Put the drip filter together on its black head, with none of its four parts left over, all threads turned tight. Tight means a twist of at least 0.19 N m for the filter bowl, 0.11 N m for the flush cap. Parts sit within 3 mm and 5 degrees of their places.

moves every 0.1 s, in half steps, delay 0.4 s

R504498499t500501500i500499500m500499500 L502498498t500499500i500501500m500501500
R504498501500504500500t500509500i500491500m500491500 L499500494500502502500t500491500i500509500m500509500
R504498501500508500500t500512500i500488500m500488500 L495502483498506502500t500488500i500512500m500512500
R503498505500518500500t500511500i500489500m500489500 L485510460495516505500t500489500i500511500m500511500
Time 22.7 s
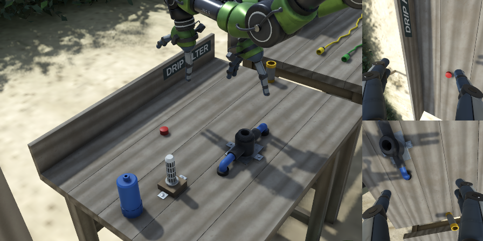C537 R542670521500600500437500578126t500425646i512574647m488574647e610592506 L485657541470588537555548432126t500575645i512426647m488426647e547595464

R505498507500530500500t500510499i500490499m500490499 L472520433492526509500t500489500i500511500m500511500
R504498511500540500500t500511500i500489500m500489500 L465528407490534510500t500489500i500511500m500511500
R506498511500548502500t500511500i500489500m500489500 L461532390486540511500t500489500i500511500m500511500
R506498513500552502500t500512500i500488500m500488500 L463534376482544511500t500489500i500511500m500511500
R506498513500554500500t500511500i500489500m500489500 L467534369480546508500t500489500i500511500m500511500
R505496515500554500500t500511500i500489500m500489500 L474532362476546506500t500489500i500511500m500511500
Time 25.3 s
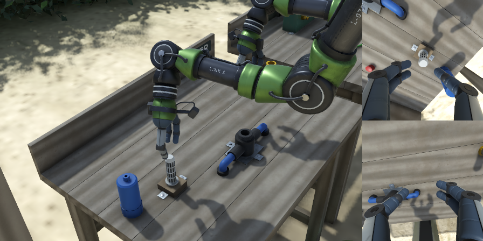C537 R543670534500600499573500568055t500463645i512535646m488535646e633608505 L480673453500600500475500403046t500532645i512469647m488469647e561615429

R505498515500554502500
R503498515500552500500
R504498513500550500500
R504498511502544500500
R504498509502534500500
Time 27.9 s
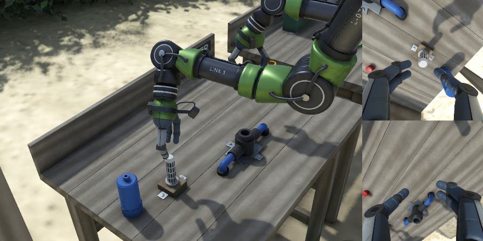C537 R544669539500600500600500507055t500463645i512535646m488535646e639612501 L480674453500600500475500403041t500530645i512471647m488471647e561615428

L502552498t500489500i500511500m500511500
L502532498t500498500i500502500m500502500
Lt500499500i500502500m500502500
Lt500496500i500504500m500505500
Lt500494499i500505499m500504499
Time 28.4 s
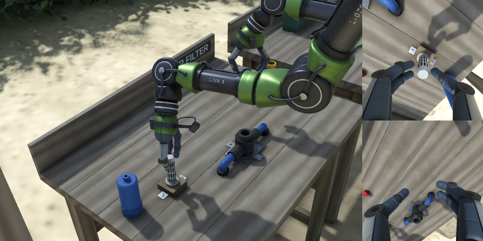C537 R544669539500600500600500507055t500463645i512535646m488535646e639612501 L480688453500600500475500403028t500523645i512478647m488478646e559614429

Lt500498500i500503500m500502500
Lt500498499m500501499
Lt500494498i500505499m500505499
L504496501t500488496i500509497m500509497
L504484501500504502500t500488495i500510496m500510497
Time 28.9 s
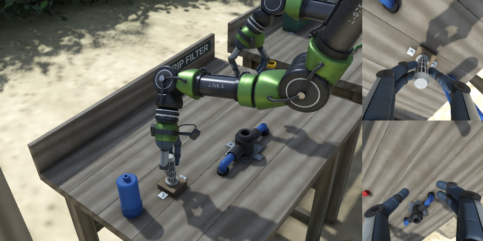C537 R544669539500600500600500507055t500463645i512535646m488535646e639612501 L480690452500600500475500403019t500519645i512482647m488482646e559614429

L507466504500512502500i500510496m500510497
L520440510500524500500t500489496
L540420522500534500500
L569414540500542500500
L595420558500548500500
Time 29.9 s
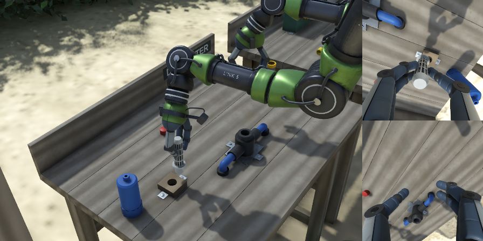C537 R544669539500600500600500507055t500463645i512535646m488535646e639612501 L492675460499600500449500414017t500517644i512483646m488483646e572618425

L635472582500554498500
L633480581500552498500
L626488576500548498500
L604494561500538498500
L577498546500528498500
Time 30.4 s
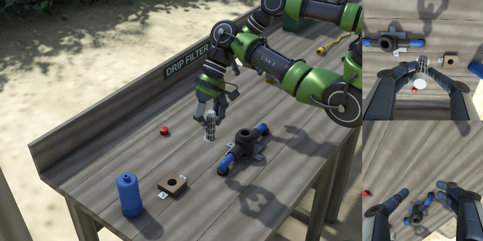C537 R544669539500600500600500507055t500463645i512535646m488535646e639612501 L514667474499600500425499434017t500517644i512483646m488483646e583619419

L546500527502518498500
hold
hold
hold
hold
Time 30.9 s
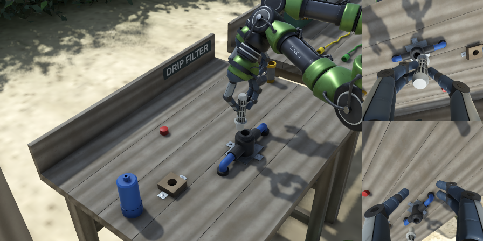C537 R544669539500600500600500507055t500463645i512535646m488535646e639612501 L534665486499600499410499456017t500517644i512483646m488483646e586619416

L502506498500500498500
L500516498503500496500
L501528496504500493500
L499538496504500493500
L499542496
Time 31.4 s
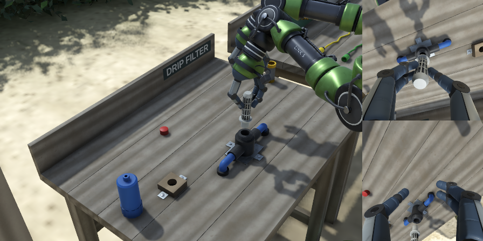C537 R544669539500600500600500507055t500463645i512535646m488535646e639612501 L536666487500600500409500459017t500517644i512483646m488483646e586619415

L500542498
L502542498
L502538498
L502530498
L502520498
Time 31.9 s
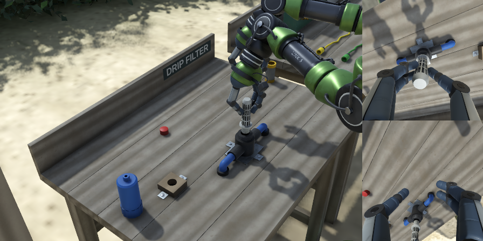C537 R544669539500600500600500507055t500463645i512535646m488535646e639612501 L535672487504600502409504459017t500517644i512483646m488483646e586619415

hold
L502504500
hold
hold
R508500510 Lt500492498i500507498m500508498
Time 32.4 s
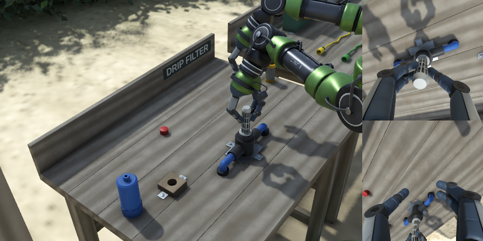C537 R544669539500600500600500507055t500463645i512535646m488535646e639612501 L536678487504600502409504459017t500517644i512483646m488483646e586619415

R517502526 Lt500497499i500503499m500503499
R534506554500504500500 Lt500501500i500499500m500499500
R549510581 L502498498500498500500t500502500i500498500m500498500
R563516604500506500500 L502488498500494500500t500503500i500497500m500497500
R570520618500506500500 L500474498500490500500t500504500i500496500m500496500
R575524625500508500500 L495444495500484500500t500513500i500487500m500487500
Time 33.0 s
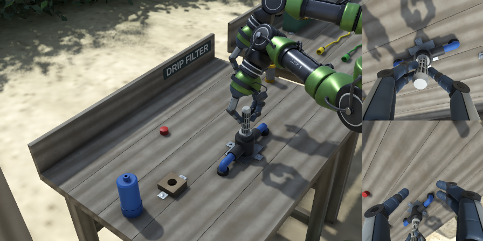C537 R546670542500600500600500506055t500463645i512535646m488535646e640612502 L536678487504600502409504459019t500518645i512483646m488483646e586619415

R577528625500508500500 L486420487498480502500t500520500i500480500m500480500
R577532625500508500500 L462416466498480502500t500521500i500478500m500478500
R575536625500508500500 L436426444498484502500t500515500
R572538620 L409448423498492502500
R566542609502506500500 L392466409497498504500
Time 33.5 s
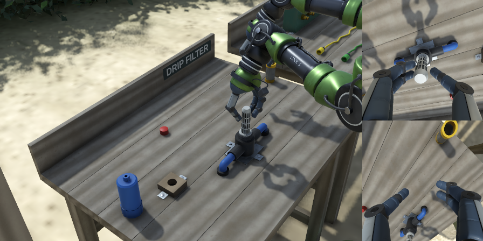C537 R560674566500600500600500501055t500463645i512535646m488535646e643611509 L534670486503600502412504452050t500534645i512468647m488467647e586619416

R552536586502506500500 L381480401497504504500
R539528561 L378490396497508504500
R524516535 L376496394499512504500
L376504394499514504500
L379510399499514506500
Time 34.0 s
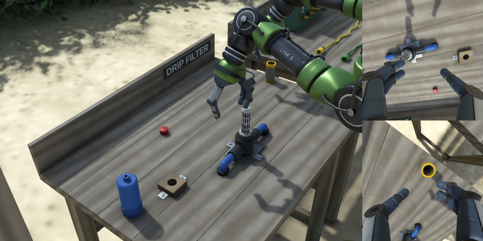C537 R571681586500600499600500498055t500463645i512535646m488535646e643607520 L519662474503600501415503448072t500545645i512456646m488456647e586619415

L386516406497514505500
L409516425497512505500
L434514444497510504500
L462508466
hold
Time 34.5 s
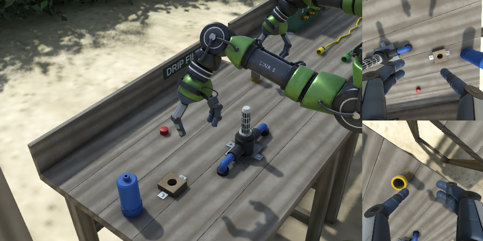C537 R574684590500600500600500496055t500463645i512535646m488535646e643606523 L496662455501600501411502455073t500545645i512456646m488456646e583619417

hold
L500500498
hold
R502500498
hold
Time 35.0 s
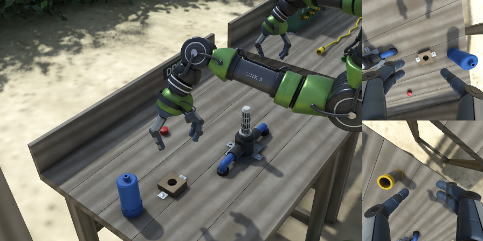C537 R574684590500600500600500496055t500463645i512535646m488535646e643606523 L487664448500600500409500459073t500545645i512456646m488456646e580619418

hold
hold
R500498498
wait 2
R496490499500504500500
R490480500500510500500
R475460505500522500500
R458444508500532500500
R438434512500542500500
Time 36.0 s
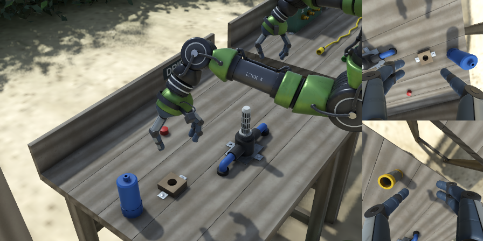C537 R574684590500600500600500496055t500463645i512535646m488535646e643605523 L487665448500600500409500459073t500545645i512456646m488456646e580619418

R422432515500546500500
R415440518500548500500
R415450518500546500500
R428462514502536500500
R447474510502526502500
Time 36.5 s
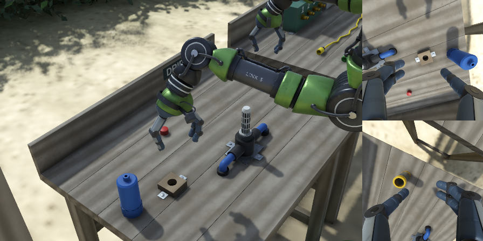C537 R566674592500600500597500476055t500463645i512535646m488535646e638604523 L487664448500600500409500459073t500545645i512456646m488456646e580619418

R471484504
R487492502500508502500
hold
R500498500500502500500
hold
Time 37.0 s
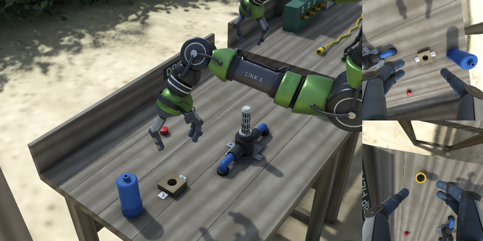C537 R552668595500600500589500455055t500463645i512535646m488535646e629597527 L487665448500600500409500459073t500545645i512456646m488456646e580619418

hold
hold
R502506498e498508502 L502508498e498510502
R502524498e498524502 L502524498e498526502
R504544499e497540504 L502546498e498544502
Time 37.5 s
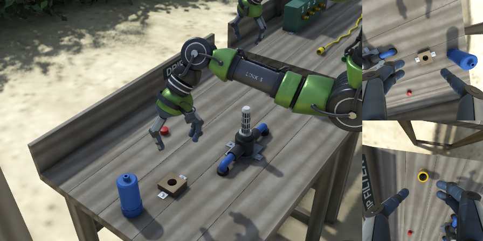C537 R552668595500600500588500453055t500463645i512535646m488535646e628596527 L487665448500600500409500459073t500545645i512456646m488456646e580619418

R502562498e497550504 L502562498e498554502
R502568498e495554505 L502570500e500558500
R502564498e497554504 L502564500e498560500
R502556498e498556502 L502556498e498558502
R502540498e500554500 L502540498e498554502
hold
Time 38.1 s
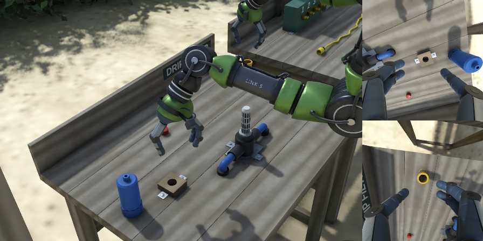C537 R552674595500600500588500453055t500463645i512535646m488535646e628603527 L487671448500600500409500459073t500545645i512456646m488456646e580626418

hold
hold
hold
hold
R502512498t500505500i500495500m500495500
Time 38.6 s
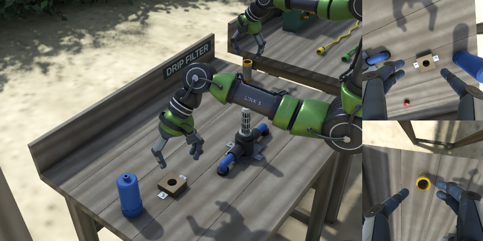C537 R552683595500600500588500453055t500463645i512535646m488535646e629613527 L487681448500600500409500459073t500545645i512456646m488456646e580635418

R504528501
R504556501t500505500
R504578501t500501500i500499500m500499500
R504584499t500504499i500497500m500497500
R504574499t500503500
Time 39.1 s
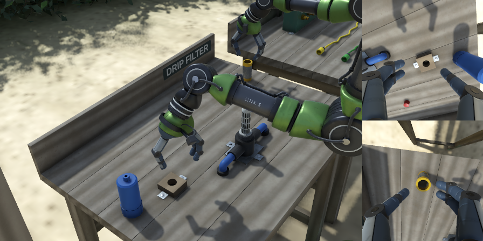C537 R552686595500600500588500453048t500467645i512532646m488532646e628612527 L487681448500600500409500459073t500545645i512456646m488456646e580635418

R505550497t500511500i500489500m500489500
R505530497t500511500i500489500m500489500
Rt500502500i500499500m500499500
Rt500503499i500498499m500498499
Rt500508497i500495498m500494498
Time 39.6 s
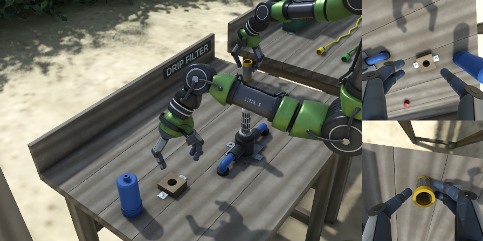C537 R552699595500600499589500454038t500472645i512528646m488528646e623605532 L487681448500600500409500459073t500545645i512456646m488456646e580635418

Rt500512496i500491498m500491498
Rm500491498
Rt500511497i500491498m500490498
hold
hold
hold
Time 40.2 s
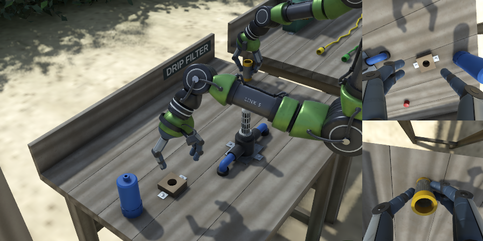C537 R552701595500600500588500453028t500478644i512523646m488523646e622603534 L487681448500600500409500459073t500545645i512456646m488456646e580635418

R505496497
hold
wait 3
R501484494500496500500
R501468486500494500500
R498440467500486500500
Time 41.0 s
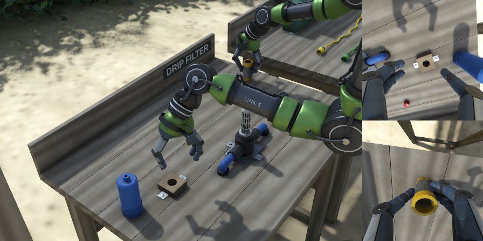C537 R552701595500600500588500453028t500478645i512523646m488523646e622604533 L487681448500600500409500459073t500545645i512456646m488456646e580635418

R497416444500482500500
R492400417500476500500
R490396396500472500500
R487402379500470500500
R485408371500470500500
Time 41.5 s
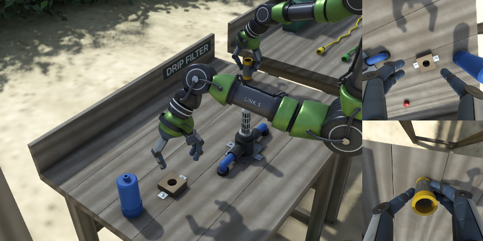C537 R551696593500600500590500457028t500478645i512523646m488523646e627612527 L487681448500600500409500459073t500545645i512456646m488456646e580635418

R484416364500470500500
R483422362500470500500
R483428358500470500500
R482432356498470500500
R482436354498470500500
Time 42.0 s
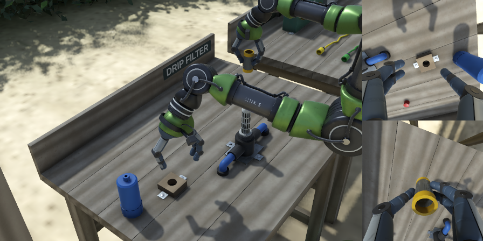C537 R549678573500600500596500474028t500478645i512523646m488523646e634622513 L487681448500600500409500459073t500545645i512456646m488456646e580635418

R480442353498470500500
R481446351498470500500
R481452349498470500500
R481456347498470500500
R481460347498470500500
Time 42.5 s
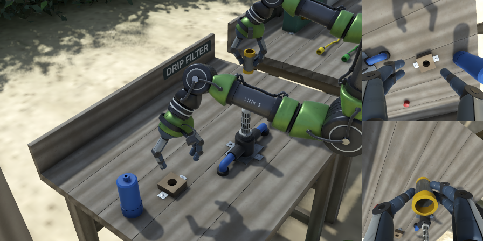C537 R545665546500600501600500493028t500478645i512523646m488523646e637627503 L487681448500600500409500459073t500545645i512456646m488456646e580635418

R482466345500470500500
R481472347500470500500
R483478350500472500500
R483486358498474500500
R486490385498478500500
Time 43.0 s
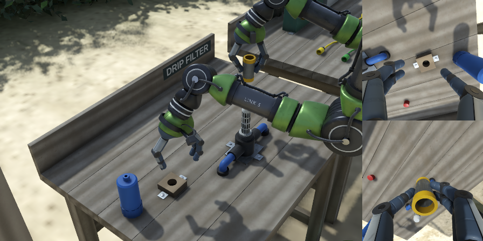C537 R541656518500600500599500513028t500478645i512523646m488523646e636628494 L487681448500600500409500459073t500545645i512456646m488456646e580635418

R490494416498484502500
R495496452
R501498476
hold
Rt500510497m500490497
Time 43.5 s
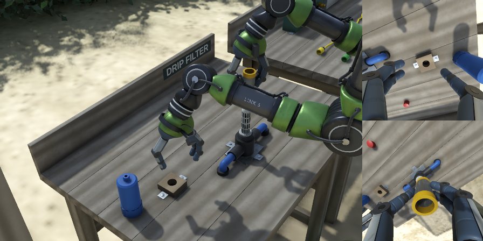C537 R537653491500600501596500530028t500478645i512523646m488523646e634627488 L487681448500600500409500459073t500545645i512456646m488456646e580635418

hold
hold
hold
hold
R502500502
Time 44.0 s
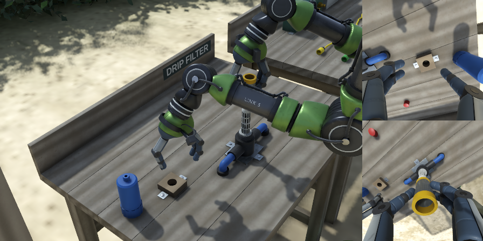C537 R536653487500600500595501532028t500478645i512523646m488523646e634627487 L487681448500600500409500459073t500545645i512456646m488456646e580635418

hold
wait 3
R502506500500500498500
R502514500
R500526500501500496500
R500536500
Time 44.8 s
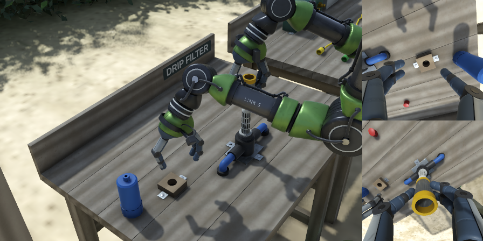C537 R536653487500600500595501532028t500478645i512523646m488523646e634627487 L487681448500600500409500459073t500545645i512456646m488456646e580635418

R500542500
R502548500
R502560498
R504574499
R504586499
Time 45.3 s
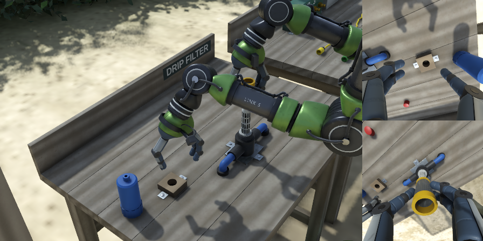C537 R536658487502600500595498532028t500478645i512523646m488523646e634627487 L487681448500600500409500459073t500545645i512456646m488456646e580635418

R504590501500500500500
R504582501
R504568501
R504546499
R504528499
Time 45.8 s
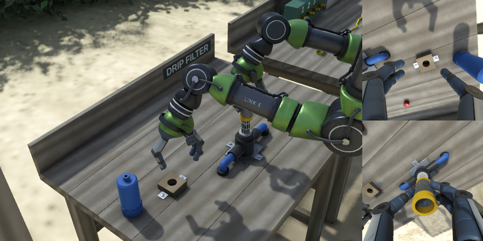C537 R536672487502600500595498532028t500478645i512523646m488523646e637628487 L487681448500600500409500459073t500545645i512456646m488456646e580635418

hold
hold
hold
hold
R502500500t500505499i500495499m500495499 L495488495
